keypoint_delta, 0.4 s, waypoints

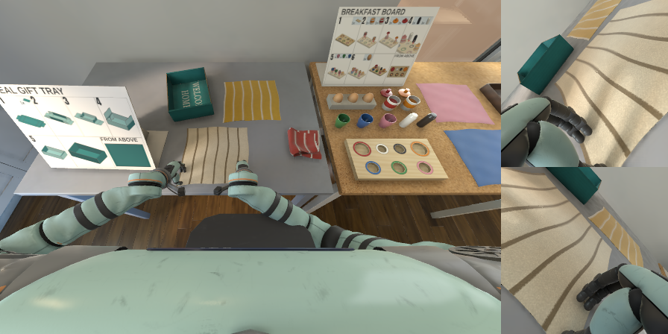R -32 591 247, 0 100 2, 0 -2 100, 36, tips 12 15 104, 18 64 106, 4 63 105. L -262 591 244, 0 100 2, -1 2 -100, 36, tips 12 -15 104, 18 -63 105, 3 -64 105. Base. Head 0 60. Camera 1404, 0 90 43, 100 0 0

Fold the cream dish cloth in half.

R499504502502499532502501468t502525493i499482495m500491497 L499504500500500536500501465t503472492i499518495m501510497 B500500500
